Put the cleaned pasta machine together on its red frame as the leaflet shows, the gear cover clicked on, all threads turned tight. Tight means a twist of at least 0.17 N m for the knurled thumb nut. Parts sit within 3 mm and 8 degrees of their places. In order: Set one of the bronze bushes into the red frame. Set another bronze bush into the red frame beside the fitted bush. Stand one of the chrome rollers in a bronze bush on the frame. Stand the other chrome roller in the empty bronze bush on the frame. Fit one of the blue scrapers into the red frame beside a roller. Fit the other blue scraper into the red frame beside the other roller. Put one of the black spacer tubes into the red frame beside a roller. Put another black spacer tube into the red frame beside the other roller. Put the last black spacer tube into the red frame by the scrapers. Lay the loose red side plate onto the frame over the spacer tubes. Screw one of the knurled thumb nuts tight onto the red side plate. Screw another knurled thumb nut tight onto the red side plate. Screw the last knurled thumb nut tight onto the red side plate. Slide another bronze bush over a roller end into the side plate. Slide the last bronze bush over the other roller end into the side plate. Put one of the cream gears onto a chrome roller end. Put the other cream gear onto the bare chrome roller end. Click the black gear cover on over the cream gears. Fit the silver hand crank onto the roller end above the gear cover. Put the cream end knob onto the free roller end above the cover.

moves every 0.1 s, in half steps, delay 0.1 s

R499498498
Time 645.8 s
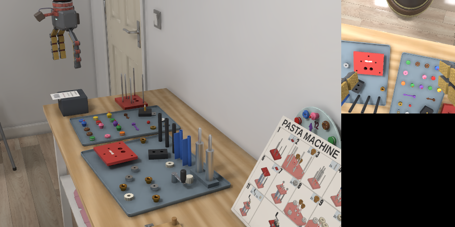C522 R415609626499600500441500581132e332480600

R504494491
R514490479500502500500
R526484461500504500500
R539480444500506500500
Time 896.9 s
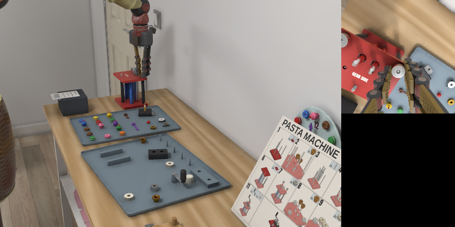C522 R468650736500600500584500446022e397538669

hold
hold
hold
R499496498500492500500
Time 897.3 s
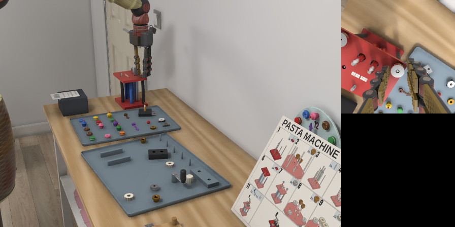C522 R469650736499600500584500446031e397539669

R499496498500454500500
R499496498500412500500
R499496496500392500500
R499496496500388500500
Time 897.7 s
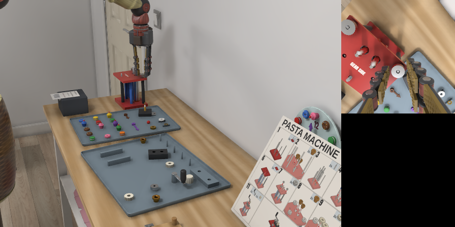C522 R469649736499600500599501487031e397539670

R499496496500388500500
R497496497500388500500
R497496497500388500500
R499496496500390500500
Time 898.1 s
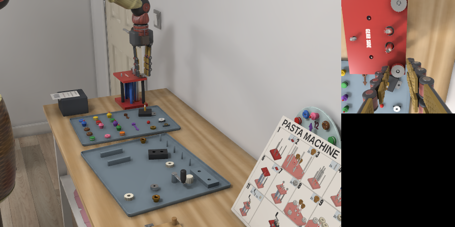C522 R468649736499600499577501564031e397539670

R499496496502390500500
R499496496502396500500
R499496496500434500500
R499496498500476500500
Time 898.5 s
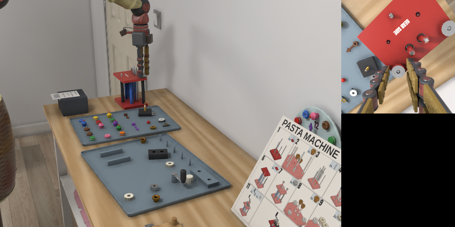C522 R468649736499600500511500599031e397539670

R499496498500496500500
hold
R499496496500500500487
hold
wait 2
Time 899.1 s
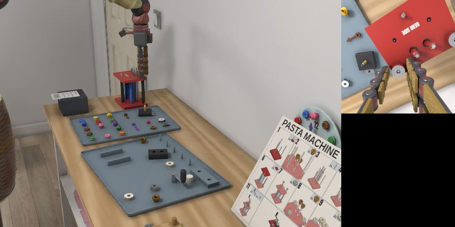C522 R469649736499600499506501600031e397539670

hold
hold
hold
hold
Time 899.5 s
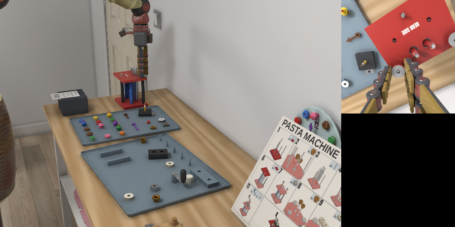C522 R469649736499600499506501600022e397539670

R499496498500508500495
R499496498500546500500
R499496496500588500500
R499496496500608500500
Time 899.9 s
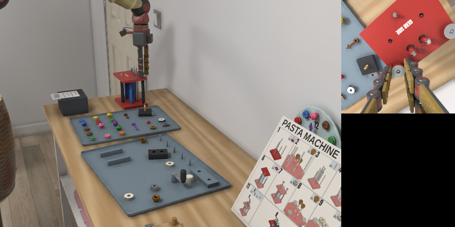C522 R469649736499600499538501592022e397539670

R499496496500612500500
R499496496500612500500
R499496496500612500500
R499496496500612500500
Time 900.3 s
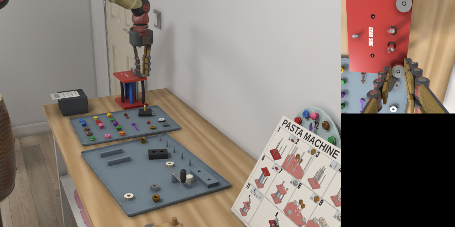C522 R468649736499600500594501534022e397539670

R499496496500612500500
R499496496500612500500
R499496496500604500500
R499496496500566500500
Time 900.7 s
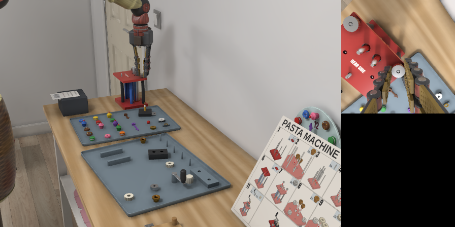C522 R468649736499600500593501464022e397538669

hold
hold
R499496496498500500500
hold
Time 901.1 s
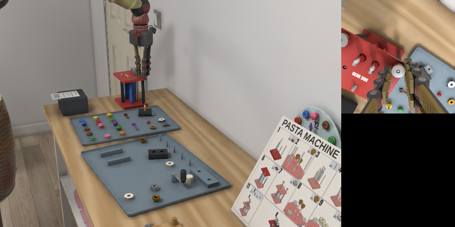C522 R468649736499600500584500446022e397539670

hold
R499496496500498500510
R499496496500498500509
hold
hold
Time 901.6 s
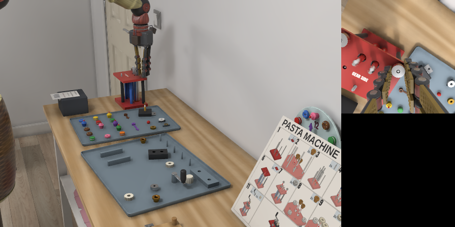C522 R468649736499600499584500446023e397539670

hold
hold
R499496498500492500500
R499496498500454500500
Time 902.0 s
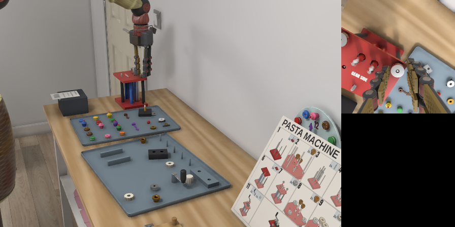C522 R469649736499600499585500447031e397539670

R499496498502414500500
R499498498502394500500
R499496496500388500500
R499496496500388500500
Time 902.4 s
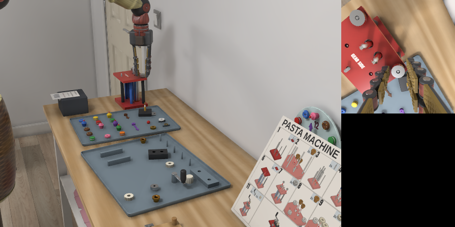C522 R469650736499600499600501507031e397539670

R499496496500388500500
R499496496502388500500
R499496498502388500500
R499496496500388500500
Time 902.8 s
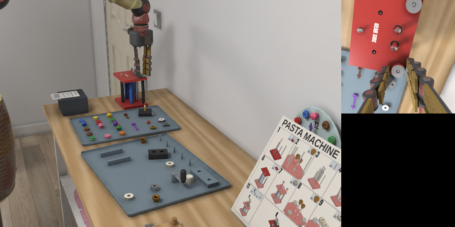C522 R469649736499600500562501578031e397539670

R497496495500396498500
R499496498500434500500
R499496498500476500500
hold
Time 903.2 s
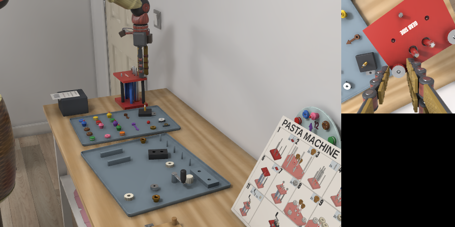C522 R469649736499600499506501600031e397539670

hold
R499496496500500500487
hold
hold
hold
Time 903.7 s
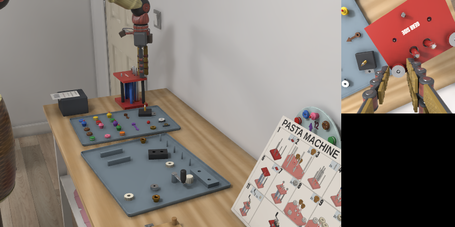C522 R469650736499600499506501600030e397539670

hold
hold
hold
hold
